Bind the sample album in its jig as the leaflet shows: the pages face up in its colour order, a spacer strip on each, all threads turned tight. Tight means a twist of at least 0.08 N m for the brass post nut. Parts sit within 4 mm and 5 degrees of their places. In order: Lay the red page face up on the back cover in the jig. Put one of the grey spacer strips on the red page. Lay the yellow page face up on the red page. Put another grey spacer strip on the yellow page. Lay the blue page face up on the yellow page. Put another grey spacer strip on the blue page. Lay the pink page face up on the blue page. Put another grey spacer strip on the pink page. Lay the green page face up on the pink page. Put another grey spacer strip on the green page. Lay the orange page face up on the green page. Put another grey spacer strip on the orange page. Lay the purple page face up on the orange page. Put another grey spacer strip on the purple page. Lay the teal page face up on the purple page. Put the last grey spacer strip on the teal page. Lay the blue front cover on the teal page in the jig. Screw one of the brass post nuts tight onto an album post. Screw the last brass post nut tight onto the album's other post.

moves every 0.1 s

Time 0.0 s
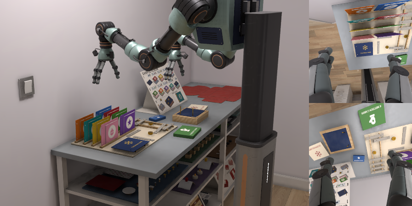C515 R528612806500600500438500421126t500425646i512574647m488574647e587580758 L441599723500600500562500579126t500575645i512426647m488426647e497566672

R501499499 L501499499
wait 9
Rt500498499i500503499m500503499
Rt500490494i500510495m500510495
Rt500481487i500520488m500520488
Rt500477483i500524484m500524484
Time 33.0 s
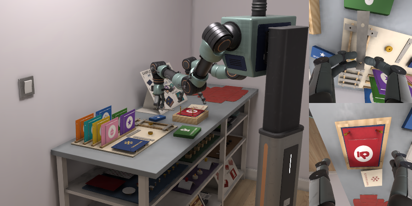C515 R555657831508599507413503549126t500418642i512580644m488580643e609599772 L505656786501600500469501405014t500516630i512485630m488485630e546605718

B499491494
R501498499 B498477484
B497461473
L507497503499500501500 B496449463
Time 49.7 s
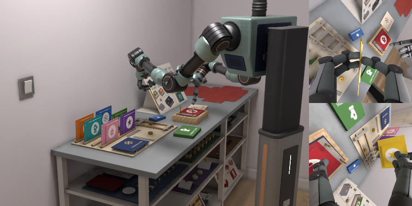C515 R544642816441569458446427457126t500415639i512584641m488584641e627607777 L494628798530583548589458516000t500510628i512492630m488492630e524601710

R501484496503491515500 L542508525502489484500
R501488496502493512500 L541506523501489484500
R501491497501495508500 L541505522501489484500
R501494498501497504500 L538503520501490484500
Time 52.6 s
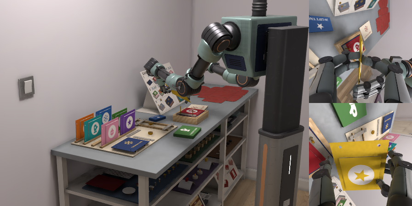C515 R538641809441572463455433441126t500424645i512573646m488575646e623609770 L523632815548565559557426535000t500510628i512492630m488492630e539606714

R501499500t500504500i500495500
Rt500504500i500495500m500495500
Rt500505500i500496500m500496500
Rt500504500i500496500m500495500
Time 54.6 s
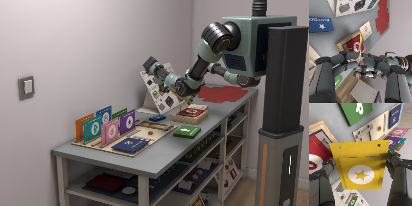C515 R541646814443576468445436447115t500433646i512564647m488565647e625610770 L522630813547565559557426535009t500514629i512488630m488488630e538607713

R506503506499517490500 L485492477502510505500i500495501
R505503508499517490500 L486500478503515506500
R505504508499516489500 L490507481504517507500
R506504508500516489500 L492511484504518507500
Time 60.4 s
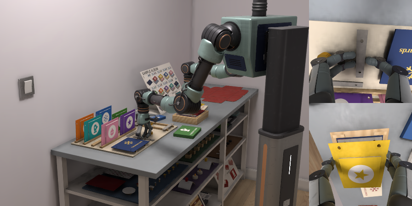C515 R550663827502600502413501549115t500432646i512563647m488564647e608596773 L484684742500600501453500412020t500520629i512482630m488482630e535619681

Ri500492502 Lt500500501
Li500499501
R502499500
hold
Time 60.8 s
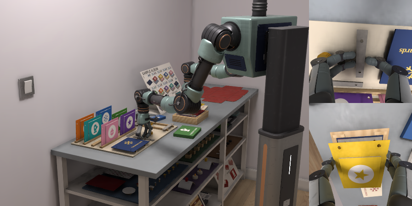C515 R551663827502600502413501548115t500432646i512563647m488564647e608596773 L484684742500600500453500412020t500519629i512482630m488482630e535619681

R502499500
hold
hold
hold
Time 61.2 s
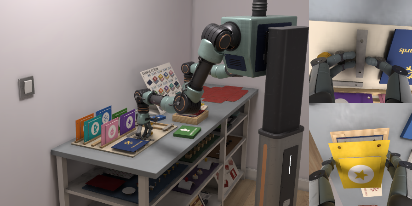C515 R551664828502600502413501549115t500432646i512563647m488564647e608596773 L484684742500600500453500412020t500519629i512482631m488482630e535619681

hold
hold
R501506499 Lt500499500i500501500m500501500
R501514499500499500500t500510502i500493501m500492501 Lt500495500i500505500m500505500
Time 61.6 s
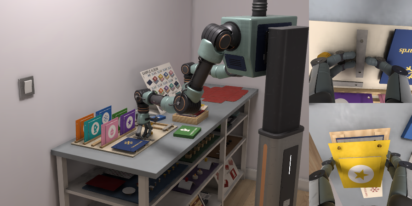C515 R551666827503600502413501548115t500432646i512563647m488564647e608595773 L484684742500600500453500412020t500519629i512482631m488482630e535619681

R501517499t500508502m500493501
R501514499i500495502 Li500505500m500505500
R501508500t500507502m500493502 Lt500501500i500501500m500501500
Rm500494502 Lt500499499i500501499m500501499
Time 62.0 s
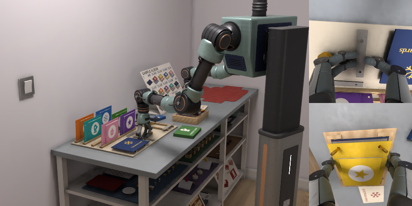C515 R551671827503600502412502548115t500432646i512564647m488564647e608594775 L484684742500600501453501412015t500517630i512485631m488485631e535619681

R501499499t500506502i500495501 Lt500498498i500502498m500502498
Lm500502499
Rm500495501 Lt500497499i500502499m500503499
Ri500496501 Li500502500
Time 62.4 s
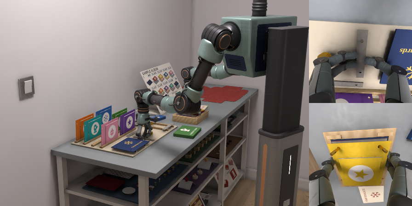C515 R551671827503600502412501548115t500431646i512563647m488564647e608594775 L484684742500600501453501412014t500517629i512485630m488485630e535619681

hold
hold
Rt500505501i500497500m500496501 L501495499
R501500499t500502500i500499500m500498500 L502487499
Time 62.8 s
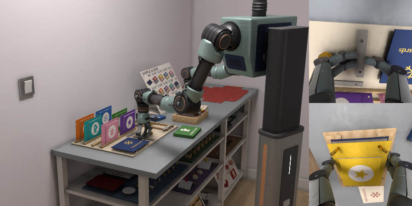C515 R551671827503600502412501548116t500431646i512563647m488564647e608594775 L484683742500600501453501412014t500517629i512486630m488486630e535619681

R501499499t500499500i500501500m500501500 L502476501
R502496499t500498500i500502500m500502500 L503469505t500496498i500503499m500503499
R503489500t500497500i500503500m500503500 L509469521500498500500
R505480502t500496500i500504500m500504500 L516475538499496500500
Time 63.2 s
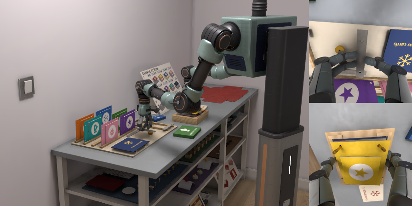C515 R551668827503600502412501548122t500428645i512567647m488567647e608595774 L487672748500600501455501411014t500517629i512486631m488486631e535619683

R509473506t500490497i500512497m500511497 L521480548499495500500
R513472508i500512497m500511497 L522482550500495500500
R513476507i500509497m500509497 L523482549500496500500
R510482505 L522482548500496500500
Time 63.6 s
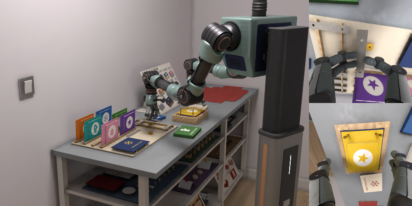C515 R555658831502600502412501548126t500419643i512579644m488579644e610598773 L495664769500600500460500408014t500517629i512486631m488486631e541614702

R506490502 L521483547500495500500
L519485545500495500500
L515488534500496499500
L511491523
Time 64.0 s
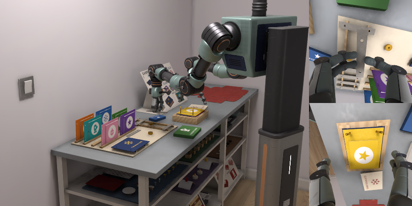C515 R556657831502600502412501548126t500419642i512579644m488579643e611598773 L502659786501600499466500406014t500517629i512486631m488486631e543606717

L506494511501499500500
hold
hold
hold
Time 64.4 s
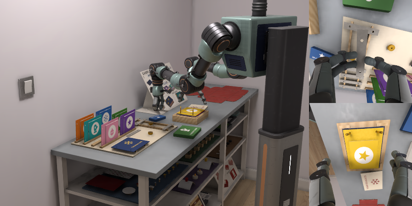C515 R556657831503600502412501548126t500419642i512579644m488579643e611598773 L503658787501600500467500406014t500517629i512486631m488486631e544604719

hold
B498491494
B496476483
L504498501 B492461471
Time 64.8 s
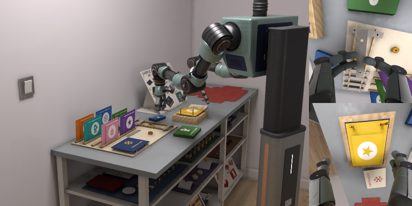C515 R563656835503600502414502550126t500419642i512579644m488580643e616598775 L510659792502600500464501407014t500517629i512486631m488486631e548604722

R508499503 B490450463
B489446460
B490450464
B492460470
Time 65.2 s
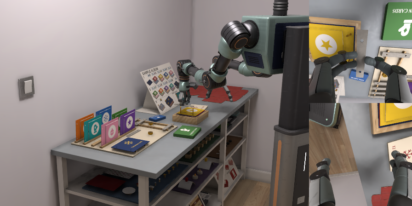C515 R603657850502600501420501560126t500419642i512579644m488580643e645598784 L545658814500600500454500411014t500517629i512486631m488486631e571604738

B495475481
hold
hold
hold
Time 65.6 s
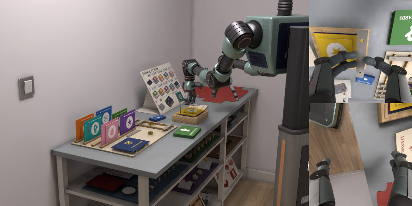C515 R608656851503600502421501561126t500419642i512579644m488580643e653598786 L549659817501600500452500412014t500517629i512486631m488486631e578604743

hold
hold
hold
hold
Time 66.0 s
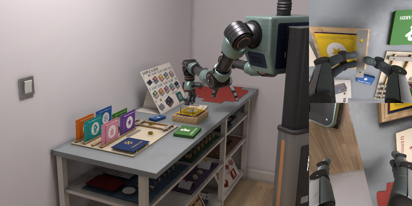C515 R609657852503600501421501561126t500419642i512579644m488580643e653598785 L550658817501600500452500412014t500517629i512486631m488486631e578604743

hold
hold
hold
L507496506
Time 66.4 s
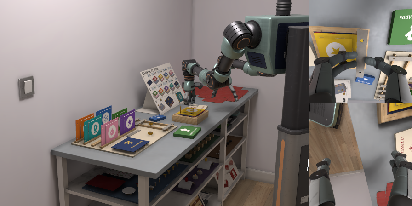C515 R608657851503600502421501561126t500419642i512579644m488580643e654598786 L550659817501600500452500412014t500517629i512486631m488486631e578604743

L514493513500500501500
L517492516
L514493513500500501500
L508496507
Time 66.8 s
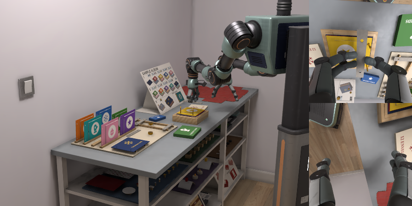C515 R608657852503600501421501561126t500419642i512579644m488580643e654598785 L556656823500600500452500412014t500517629i512486631m488486631e581600747

hold
hold
hold
hold
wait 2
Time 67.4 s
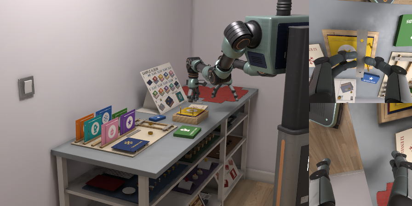C515 R608657851503600501421501561126t500419642i512579644m488580643e654598785 L556656823500600500452500412014t500517629i512486631m488486631e581599748

L491502495501499500500
L482505491
L478507489501500500500
L481506491
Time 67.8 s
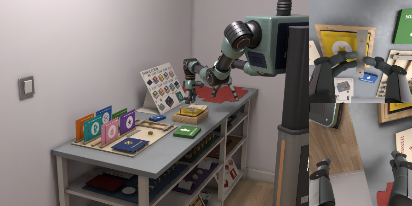C515 R608657851503600501421501561126t500419642i512579644m488580643e654598785 L550658821500600501453501412014t500517629i512486631m488486631e578601745

L489507494
L496509497
L501510499
L501509499
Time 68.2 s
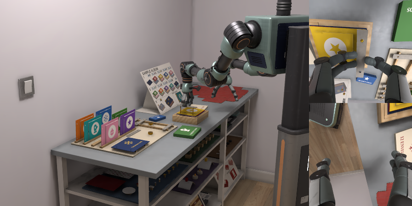C515 R608657851503600502421501561126t500419642i512579644m488580643e654598785 L547662820500600501452501412014t500517629i512486631m488486631e576601745

L501505499501500500500
hold
hold
hold
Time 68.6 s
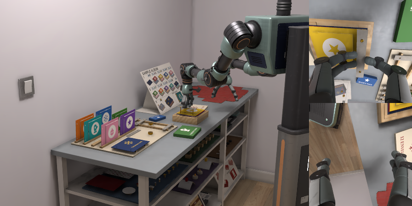C515 R608657851503600502421501561126t500419642i512579644m488580643e654598785 L547664820500600502453502412014t500517629i512486631m488486631e576602744

L501499499
hold
L502499500
hold
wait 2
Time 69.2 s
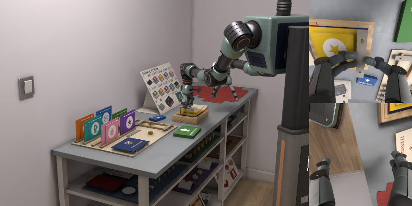C515 R608657851503600501421501561126t500419642i512579644m488580643e654598785 L547664820500600502453502412014t500517629i512486631m488486631e576602744

L500505499
L500511498
L500515498
L501515498
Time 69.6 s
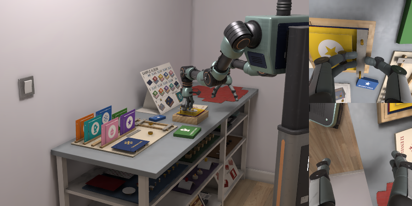C515 R608657851503600502421501561126t500419642i512579644m488580643e654598785 L547669820500600501452501412014t500517629i512486631m488486631e575601745

L501513499
L501511499
L501507498
hold
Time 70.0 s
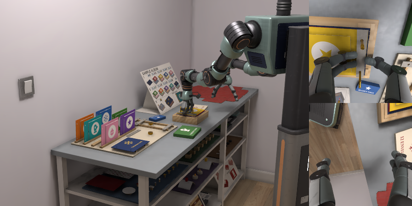C515 R608657852503600502421501561126t500419642i512579644m488580643e654598785 L547673820500600502452501412014t500517629i512486631m488486631e575601745

hold
hold
R501493499 L501498499t500498499i500502499m500502499
R501487499 L501497499t500501500i500501500m500501500
R501489499 Lt500502500i500498500m500498500
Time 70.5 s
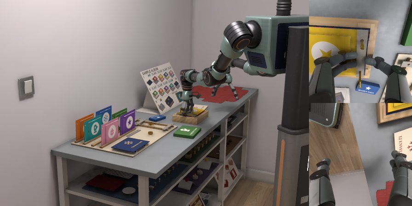C515 R608654852503600502421501561126t500419642i512579644m488580643e653598785 L547673820500600502453502412014t500517629i512486631m488486631e575601745

R501495498 L501495499t500503500i500497500m500497500
L500487499t500504500i500494500m500494500
L500476498
L498464496500498500500
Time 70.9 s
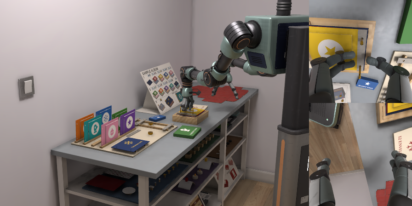C515 R608653851503600501421501561126t500419642i512579644m488580643e653598785 L547667820500600502453502412023t500521629i512481631m488481631e575602744

L495457493500496500500
L483466481500490500500
L472482469499484500500
L465490463499480499500
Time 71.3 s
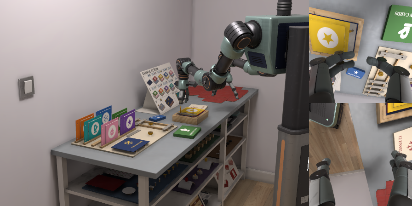C515 R609653851503600501421501561126t500419642i512579644m488580643e653598785 L539655811500600502468502405024t500521629i512480631m488480631e573605739

L465491463500480499500
L464491462500480500500
L465491462500480500500
L466491464500480500500
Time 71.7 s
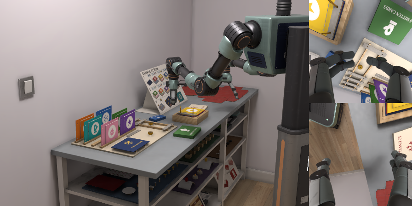C515 R608653851503600501421501561126t500419642i512579644m488580643e653598785 L525652798500600502493502400024t500521629i512480631m488480631e563610728

L466491463500479500500
L466491463499479500500
L466491463499480500500
L466491463500480500500
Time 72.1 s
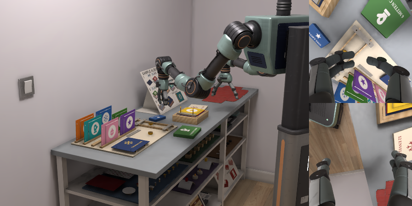C515 R608653851503600501421501561126t500419642i512579644m488580643e653598785 L509648781499600501526502403024t500521629i512480631m488480631e551610715

L466490464500480500500
L465490463500480500500
L466490464500480500500
L467491463500480500500
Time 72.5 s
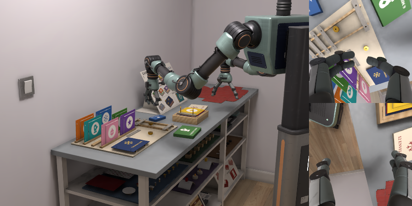C515 R608653851503600502421501561126t500419642i512579644m488580643e653598785 L494644766499600501553502415024t500521629i512480631m488480631e538605702

L467491463500480500500
L467490464500480501500
L467490464500480501500
L467490465500480500500
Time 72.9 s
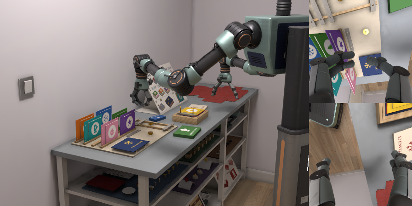C515 R608653851503600502421501561126t500419642i512579644m488580643e653598785 L479641751498600501575502434024t500521629i512480631m488480631e529597689

L467491464500480500500
L467491464501481500500
L466490463501480501500
L466490463500480501500
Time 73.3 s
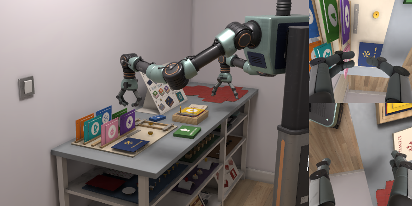C515 R608653851503600502421501561126t500419642i512579644m488580643e653598785 L465638736497600501591503459024t500521629i512480631m488480631e522587679

L467490464500480500500
L469490465500481500500
L471491467500482501500
L477492474500486501500
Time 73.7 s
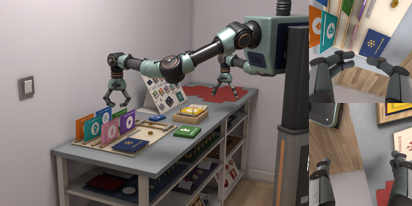C515 R608653851503600502421501561126t500419642i512579644m488580643e653598785 L451634722498600501599503484024t500521629i512480631m488480631e519579676

L486495482500490500500
L493496490
hold
hold
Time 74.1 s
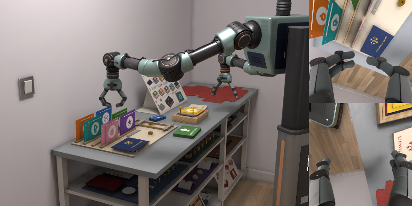C515 R608653851503600502421501561126t500419642i512579644m488580643e653598785 L448634719498600500600502491024t500521629i512480631m488480631e518578677

hold
hold
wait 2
L503498500
hold
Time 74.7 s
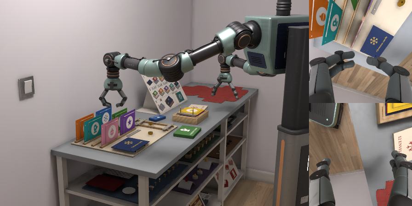C515 R608653851503600502421501561126t500419642i512579644m488580643e653598785 L448634719498600500600502490024t500521629i512480631m488480631e518578677

L502498499
hold
B500500499
B500505491
B500514477
B500525460
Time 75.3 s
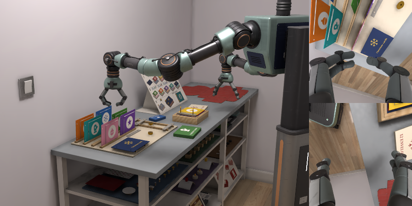C515 R610653851503600501422501562126t500419642i512579644m488580643e654598784 L448633722497600500599503489024t500521629i512480631m488480631e515578680

B500534446
B500540436
B500544430
B500544429
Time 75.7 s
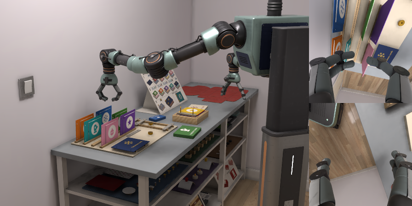C515 R623653849503600501435501576126t500419642i512579644m488580643e654598776 L439634752498600501596502471024t500521629i512480631m488480631e499578697

B501542431
B501536440
B501529452
B500520467
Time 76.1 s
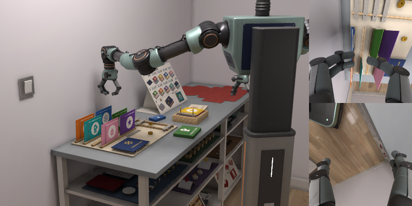C515 R635653846503600500449501586126t500419642i512579644m488580643e653598768 L438634783498600501589502454024t500521629i512480631m488480631e487578718

B500509485
hold
hold
hold
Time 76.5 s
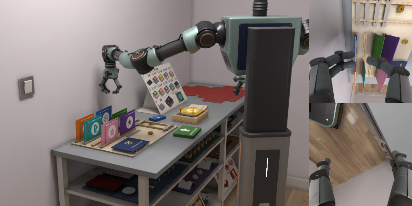C515 R638653845503600500451501587126t500419642i512579644m488580643e653598767 L438633787498600501588502452024t500521629i512480631m488480631e485577720

hold
hold
hold
hold
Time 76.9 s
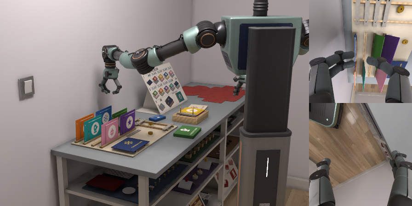C515 R637653845503600500451501587126t500419642i512579644m488580643e653598767 L438634787498600501588502452024t500521629i512480631m488480631e486578721

hold
hold
hold
R501501499 L501501499
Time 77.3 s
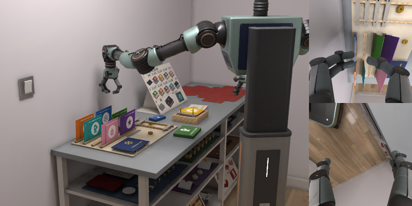C515 R637653845503600500451501587126t500419642i512579644m488580643e653598767 L438633787498600501588502452024t500521629i512480631m488480631e485578721

R500507499e500506502 L501507499e501509503
R501515499e500515502 L502515499e501518502
R501523499e500521501 L502521498e501524502
R501525499e500521501 L501524499e502525503
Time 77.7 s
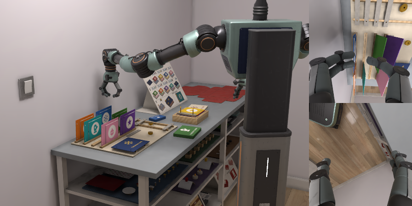C515 R637659845503600500451501587126t500419642i512579644m488580643e653603767 L438640787498600501588502452024t500521629i512480631m488480631e486583721

R501525499e500520501 L501524499e502524503
R501519499e500519501 L501519499e501522502
R501511499e499517502 L501511498e499517501
hold
